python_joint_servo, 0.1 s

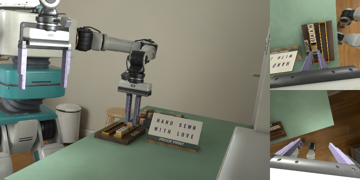R joints 110 37 -91 105 -71 96 -111, 417 -141 227, 0 0 -100, 0 -100 0, 128. L joints 83 63 -90 119 -96 86 -9, 391 274 54, 0 0 -100, -90 -43 0, 21. Torso joints 301. Base. Camera 1331 -632 418, -71 68 -17, 68 73 11
right.servo_j([1.929, 0.645, -1.590, 1.834, -1.242, 1.684, -1.936])
right.gripper.move(0.128)
left.servo_j([1.449, 1.104, -1.572, 2.073, -1.674, 1.503, -0.156])
left.gripper.move(0.021)
torso.move(0.301)
base.move(0.000, 0.000, 0.000)

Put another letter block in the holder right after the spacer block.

left.servo_j([1.436, 1.088, -1.577, 2.067, -1.688, 1.493, -0.145])
left.gripper.move(0.000)
